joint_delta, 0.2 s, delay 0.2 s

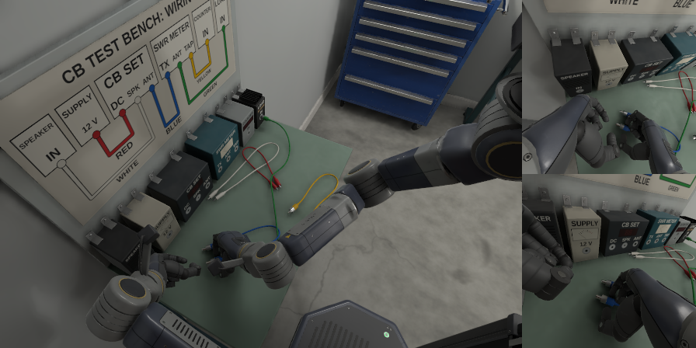R joints 4 32 -75 79 -13 -81 123, 501 41 865, 31 33 -89, 73 -68 0, 13, tips 17 27 107, 17 67 108, 6 44 74, -10 40 66, -22 39 60. L joints 13 33 -15 76 39 -93 24, 520 94 951, -42 -58 -70, -88 8 47, 11, tips 17 -28 106, 18 -66 108, 6 -43 74, -10 -40 66, -21 -39 60. Torso joints 669. Base. Camera 270 230 1602, 29 -53 -80, -88 -47 -1

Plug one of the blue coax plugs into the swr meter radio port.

R483491499485490505519499t500500500i500500500m500500500r500500500l500500500 L500500500499500500500501t500500500i500500500m500500501r500501500l500500500 B500500500
